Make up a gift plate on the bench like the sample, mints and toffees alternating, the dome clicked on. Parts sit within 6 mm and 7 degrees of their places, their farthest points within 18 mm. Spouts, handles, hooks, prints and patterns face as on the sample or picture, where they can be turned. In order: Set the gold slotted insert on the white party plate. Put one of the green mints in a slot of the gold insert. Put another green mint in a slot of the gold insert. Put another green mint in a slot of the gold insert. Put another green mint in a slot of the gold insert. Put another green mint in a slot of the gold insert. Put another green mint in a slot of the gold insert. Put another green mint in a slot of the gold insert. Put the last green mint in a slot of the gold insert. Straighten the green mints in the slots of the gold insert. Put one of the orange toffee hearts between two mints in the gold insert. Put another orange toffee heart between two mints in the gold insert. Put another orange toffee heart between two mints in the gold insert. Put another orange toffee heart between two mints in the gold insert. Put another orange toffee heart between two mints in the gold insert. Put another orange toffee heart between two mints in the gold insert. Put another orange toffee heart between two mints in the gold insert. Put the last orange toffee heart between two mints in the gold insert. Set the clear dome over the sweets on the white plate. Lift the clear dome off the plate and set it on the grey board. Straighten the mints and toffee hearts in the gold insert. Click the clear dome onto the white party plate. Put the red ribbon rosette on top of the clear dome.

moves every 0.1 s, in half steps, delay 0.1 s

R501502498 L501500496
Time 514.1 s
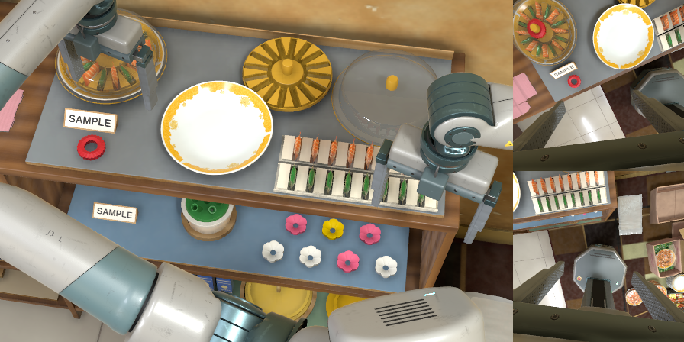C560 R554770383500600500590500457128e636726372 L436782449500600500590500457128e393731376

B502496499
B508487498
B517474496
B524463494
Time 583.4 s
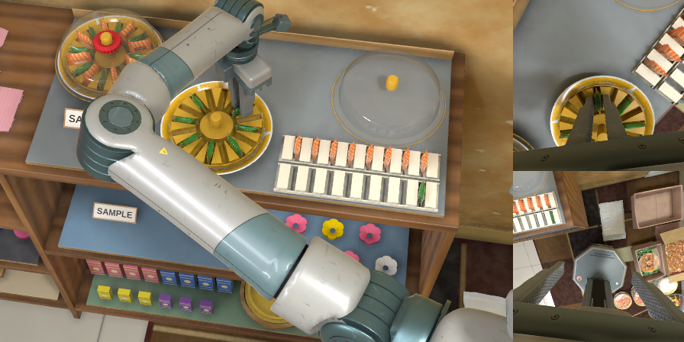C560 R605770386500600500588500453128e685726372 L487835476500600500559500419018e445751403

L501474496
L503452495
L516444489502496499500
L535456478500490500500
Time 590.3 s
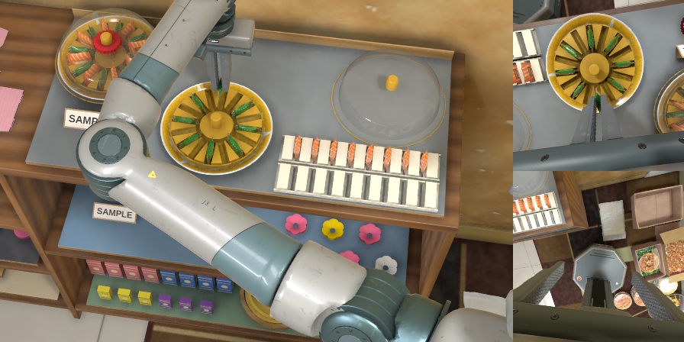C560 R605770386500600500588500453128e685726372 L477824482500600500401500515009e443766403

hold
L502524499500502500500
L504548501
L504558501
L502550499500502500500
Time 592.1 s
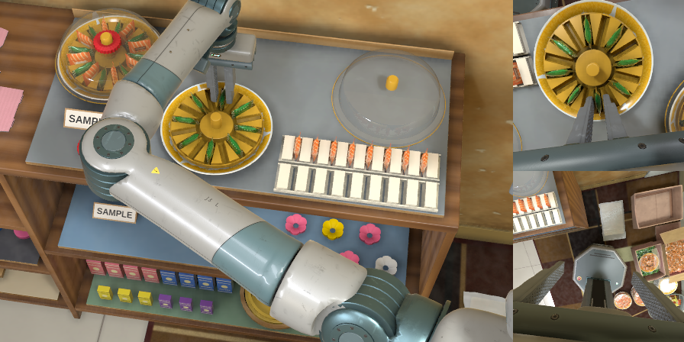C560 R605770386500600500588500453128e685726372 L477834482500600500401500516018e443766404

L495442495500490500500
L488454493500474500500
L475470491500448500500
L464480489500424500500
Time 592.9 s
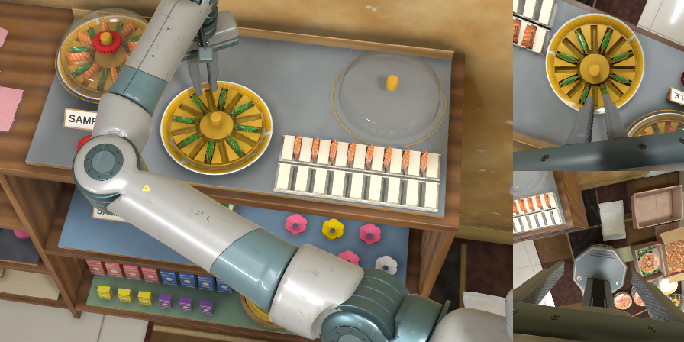C560 R604770386500600500588500453128e685726372 L469825480501600500409501459018e441772401

L484508494501468502500
hold
hold
hold
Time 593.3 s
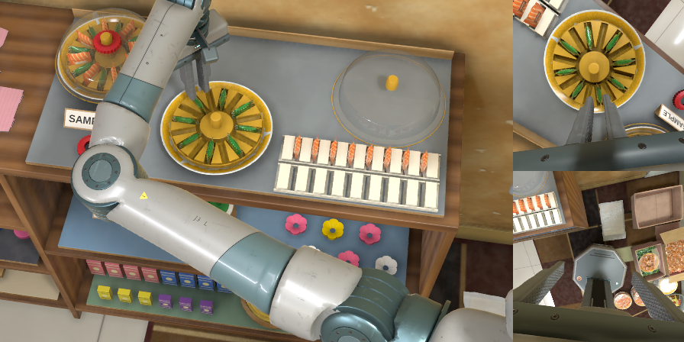C560 R605770386500600500588500453128e685726372 L466826480500600500419500442018e440776399

hold
L501528498
L503554497
L501560498
L501542498
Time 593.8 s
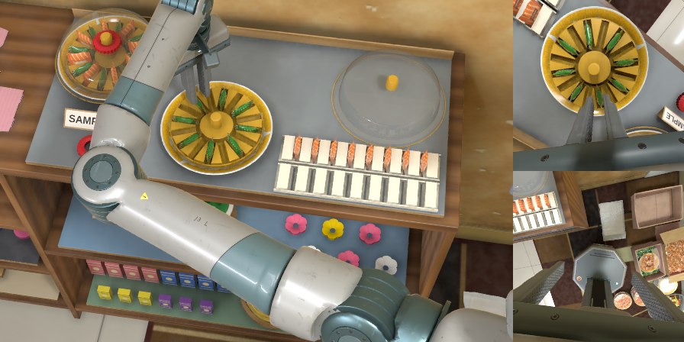C560 R605770386500600500588500453128e685726372 L466833480500600500419500442018e440777399

L501518498500500500500
hold
hold
L499500496500500500497
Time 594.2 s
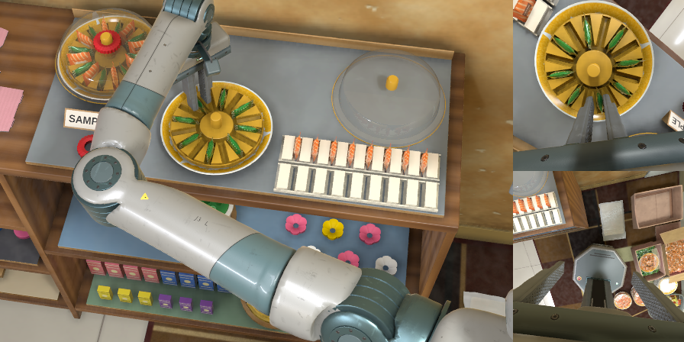C560 R605770386500600500588500453128e685726372 L466835480500600500419500442018e440778399

hold
L499500498500500500497
hold
L501500498500500500497
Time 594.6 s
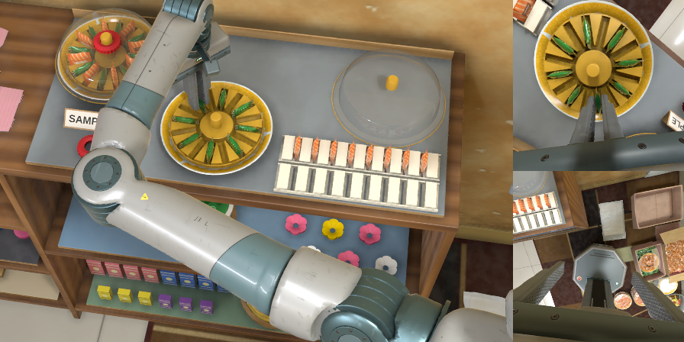C560 R605770386500600500588500453128e685726372 L466835480500600500419500442012e440777399

hold
L501500496500500500497
hold
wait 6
L499500496500500500509
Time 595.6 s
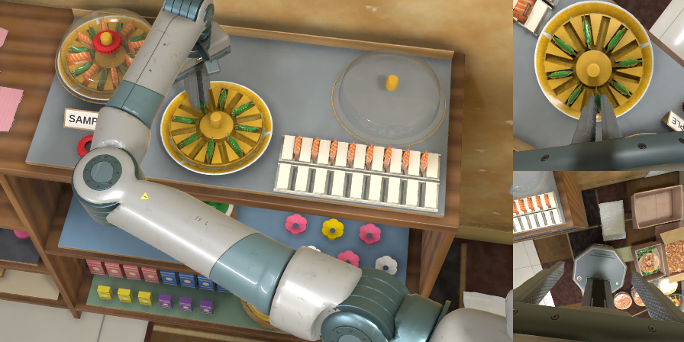C560 R605770386500600500588500453128e685726372 L466835480500600500419500442009e440777399

hold
hold
hold
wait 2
L501474498
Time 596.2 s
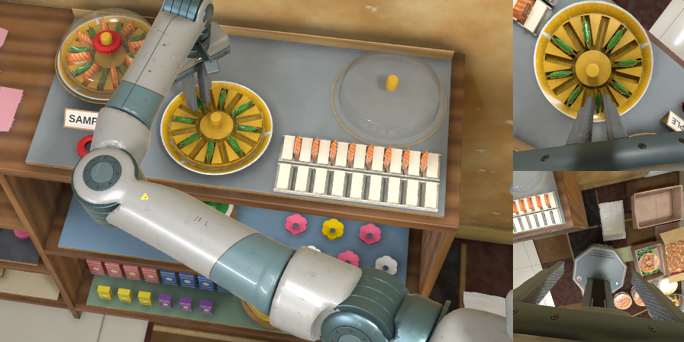C560 R605770386500600500588500453128e685726372 L466835479500600499419500442018e440778399

L501450498502498499500
L498442494502488499500
L494454485500474500500
L486470473500450500500e496514493
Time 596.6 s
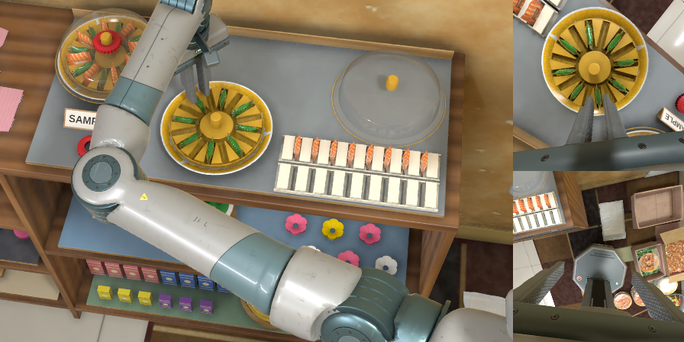C560 R605770386500600500588500453128e685726372 L466828479500600500421500439018e440777399

L479480462500426500500e491528484
L475490455500408500500e492546479
L473500454500404500500e492546477
L479506462500420500500e495536483
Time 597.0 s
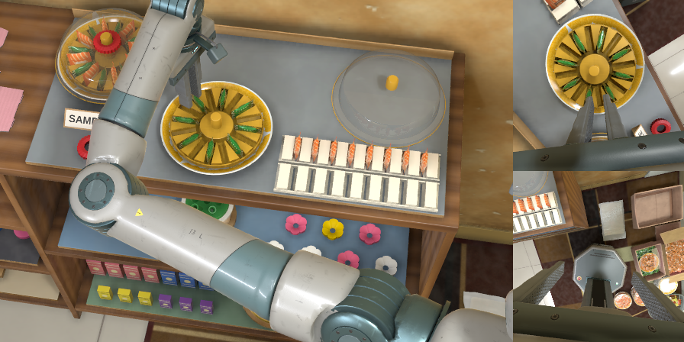C560 R604770386500600500588500453128e685726372 L462825473500600501458501409018e439785395

L484510473498442501500e496520487
L491508484498468501500e498506494
Le500498500
hold
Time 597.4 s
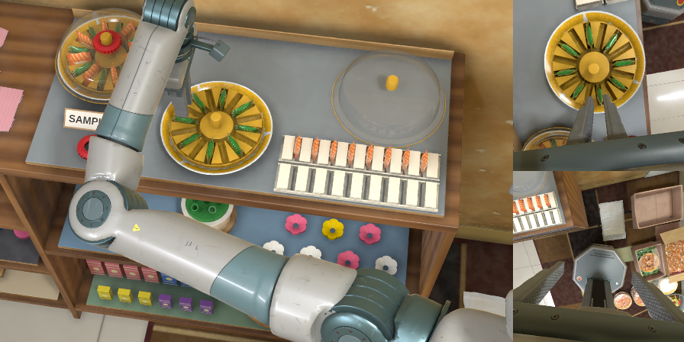C560 R605770386500600500588500453128e685726372 L460826470500600500483500402018e438789393

hold
hold
L501528498
L502554499
L501558498
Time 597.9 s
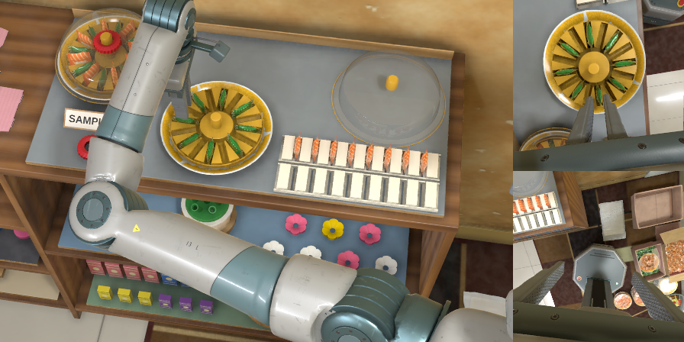C560 R605770386500600500588500453128e685726372 L460830470500600500483500401018e438790392

L501542498
hold
hold
L501502498
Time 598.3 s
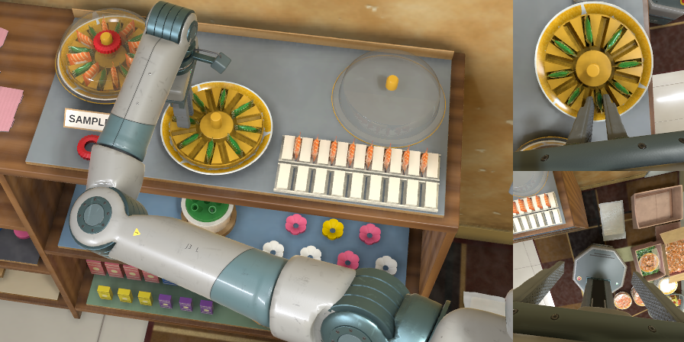C560 R605770386500600500588500453128e685726372 L460835470500600500483500401018e438792391

L499500498500498500497
hold
L499500498500500500497
L501500498500500500497
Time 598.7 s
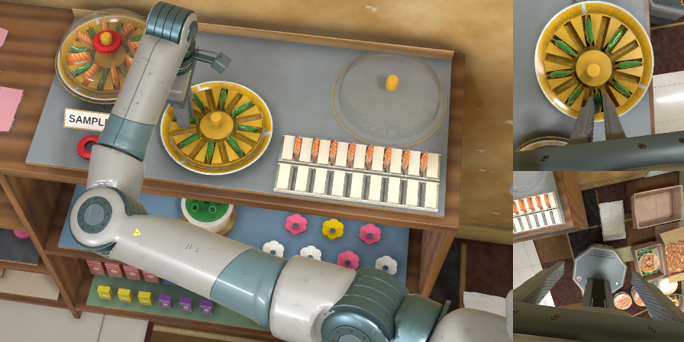C560 R605770386500600500588500453128e685726372 L460835470500600500484500401013e438792391

L501500498502500501497
L501500498502500501497
hold
L501500498500500500497
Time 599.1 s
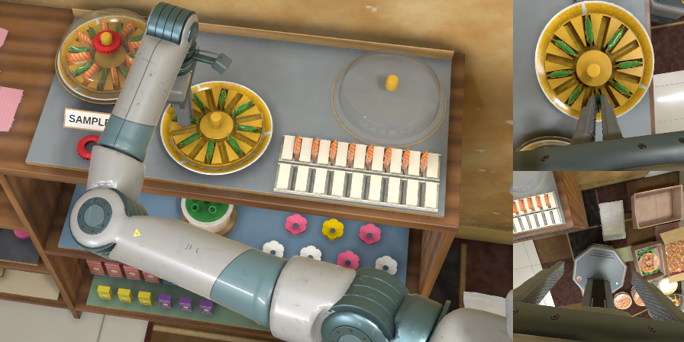C560 R605770386500600500588500453128e685726372 L460835470500600500484500401010e438793391

hold
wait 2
L499500496
hold
hold
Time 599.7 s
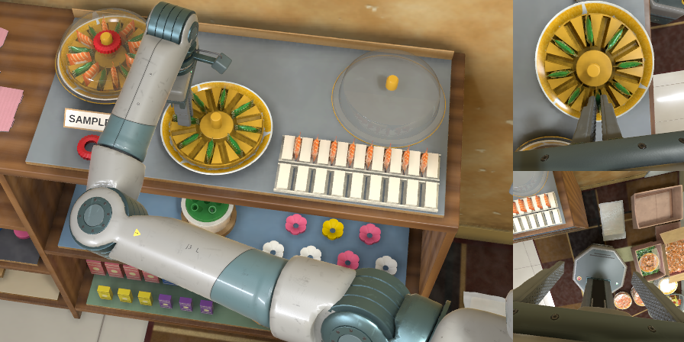C560 R605770386500600500588500453128e685726372 L460835470500600500484500401009e438793391

hold
hold
L501500498500500500509
hold
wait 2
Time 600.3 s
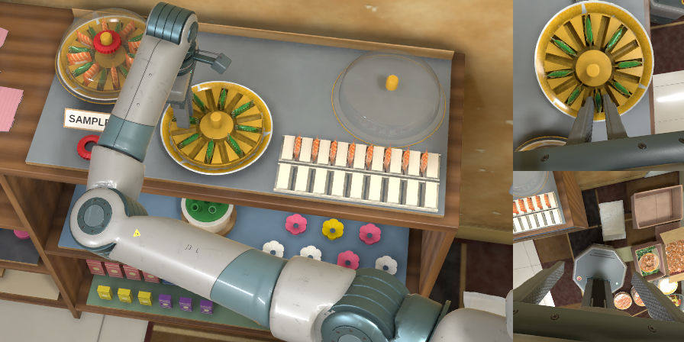C560 R605770386500600500588500453128e685726372 L460835470500600500484500401018e438792391

hold
hold
L501474496
L503450497
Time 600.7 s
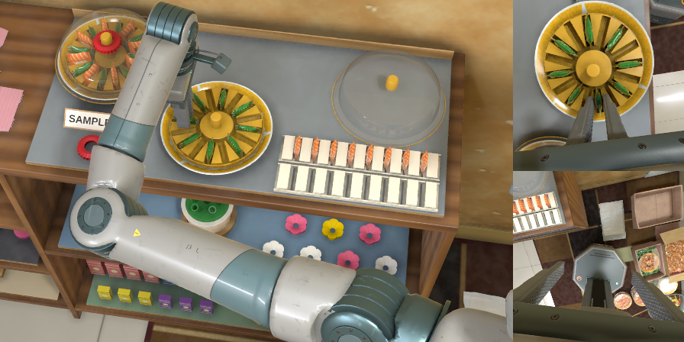C560 R605770386500600500588500453128e685726372 L460835470500600500484500401018e438792391

L515442494
L535452490
L568470485
L602482480e503454520
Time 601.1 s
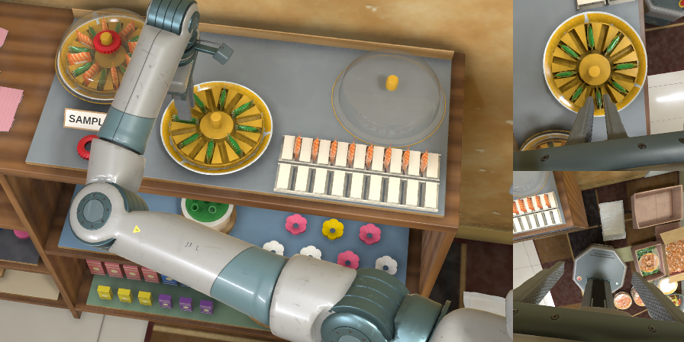C560 R605770386500600500588500453128e685726372 L462827469500600500484500401018e438790393

L624492476
L629500472
L608506476
L578510482
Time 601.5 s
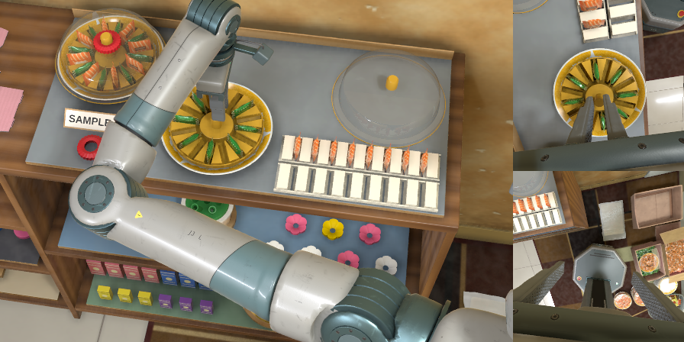C560 R605770386500600500588500453128e685726372 L480825466499600500484500401018e439783396

L543508490
hold
L507502496
hold
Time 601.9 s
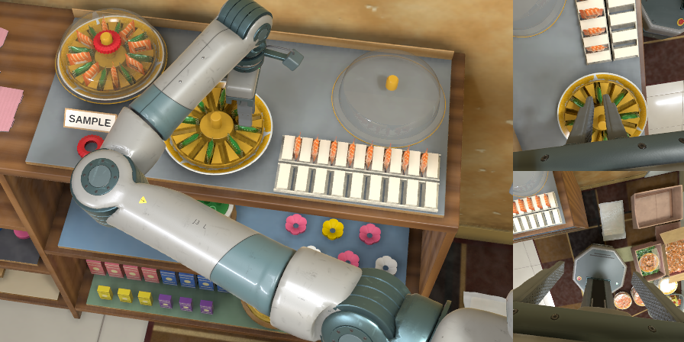C560 R604770386500600500588500453128e685726372 L490826465499600500484500401018e440778398

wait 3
L499500498
hold
L500500500
hold
hold
